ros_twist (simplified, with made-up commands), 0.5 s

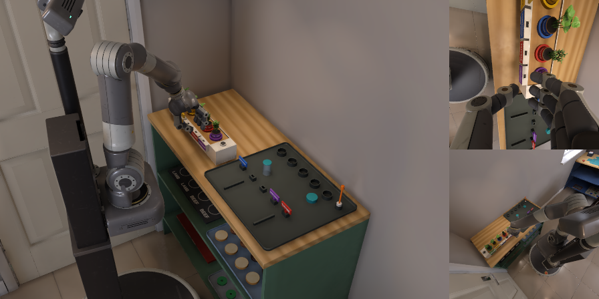R 386 297 171, 35 6 -93, 92 14 36, 19, tips 0 -22 176, 30 20 178, 0 20 178, -30 20 178. Base. Camera -47 -1231 1309, 27 73 -62, 94 -35 0

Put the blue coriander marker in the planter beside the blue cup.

twist: {linear: {x: 0.119, y: -0.189, z: -0.043}, angular: {x: -0.02, y: 0.09, z: 0.01}}
gripper: {position: 0.019}
thumb: {thumb_x: 0.000, thumb_y: 0.000, thumb_z: 0.000}
index: {index_x: 0.000, index_y: 0.000, index_z: 0.000}
middle: {middle_x: 0.000, middle_y: 0.000, middle_z: 0.000}
ring: {ring_x: 0.000, ring_y: 0.000, ring_z: 0.000}
cmd_vel: {linear: {x: 0.000, y: 0.000}, angular: {z: 0.000}}
